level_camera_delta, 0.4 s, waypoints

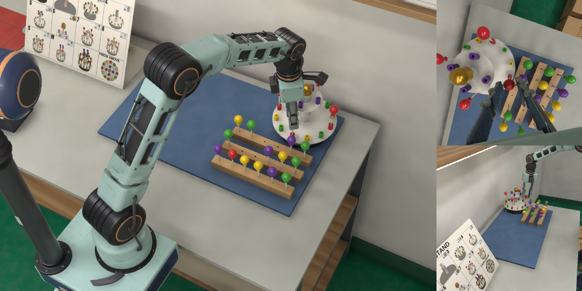R 132 1267 1088, 8 100 5, 8 4 -100, 33. Base. Camera 1421, -4 78 62, 100 6 0

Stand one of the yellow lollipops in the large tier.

R499480500500501500499
